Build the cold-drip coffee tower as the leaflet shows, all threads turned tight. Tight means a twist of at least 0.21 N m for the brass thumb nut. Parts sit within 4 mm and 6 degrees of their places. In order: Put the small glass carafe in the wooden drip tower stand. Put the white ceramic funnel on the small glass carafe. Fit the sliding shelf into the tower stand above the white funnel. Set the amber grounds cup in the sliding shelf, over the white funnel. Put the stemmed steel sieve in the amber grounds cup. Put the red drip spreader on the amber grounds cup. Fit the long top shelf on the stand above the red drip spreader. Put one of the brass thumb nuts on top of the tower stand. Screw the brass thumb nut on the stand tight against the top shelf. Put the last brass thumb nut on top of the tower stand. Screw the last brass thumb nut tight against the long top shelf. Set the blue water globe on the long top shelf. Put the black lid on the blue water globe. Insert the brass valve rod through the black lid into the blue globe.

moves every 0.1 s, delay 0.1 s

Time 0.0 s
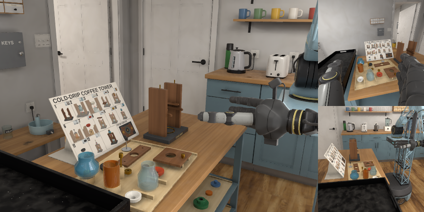C516 R546562437420508560560513579152t500408676i530590678m500590678r470590678e621455448

hold
Ri500503499r500503499
Ri500513494r500513494
Ri500520490r500520490
Ri500528482r500528482
Ri500522485r500522485
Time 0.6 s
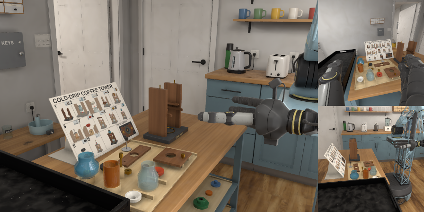C516 R546562437420508560560513579152t500408676i530605671m500590678r470605671e621455448

Ri500515489r500515489
Ri500507494r500507494
hold
Ri500501499r500501499
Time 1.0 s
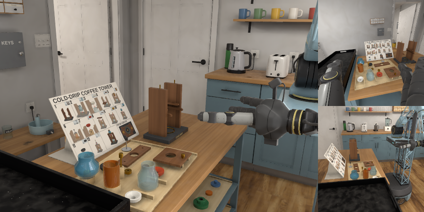C516 R546562437420508560560513579152t500407676i530624658m500590678r470624658e621455448

R496503503496503500500t500504500m500497500
R489508507491507500500t500507500m500493500
R480514512483511500500t500510500m500490500
R472520516477516499500t500511500m500489500
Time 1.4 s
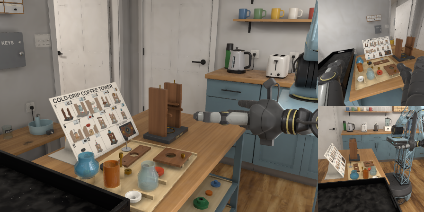C516 R543565439424514564565519573149t500412676i530623659m500585679r470623659e619455449

R467523520472519497500t500510499m500490499
R464526522468519496500t500508499m500490499
R463526524467518496500t500506500m500490500
R464525524467517495500t500506500m500489500
